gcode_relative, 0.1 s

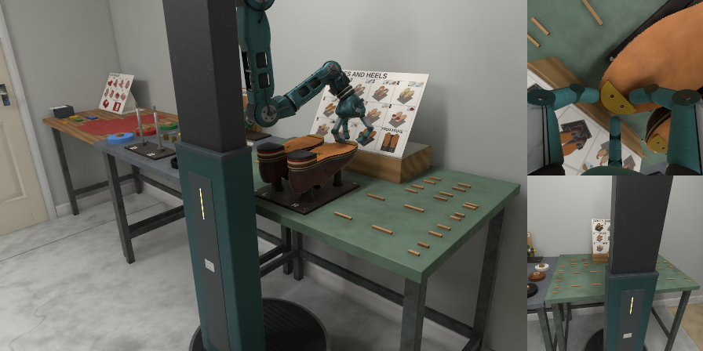R 346 -150 153, 0 0 -100, -35 94 0, 47, tips 0 -33 138, 27 15 137, -27 15 137. Base. Camera -769 -932 553, 63 69 -35, 72 -69 -6

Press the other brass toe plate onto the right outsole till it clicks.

G91 G1 X1.0 Y0.0 Z0.3 A0.0 B0.0 C0.0 S52.6
M100 (thumb) 0.0 4.9 -1.4
M100 (middle) 1.5 -1.4 -0.1
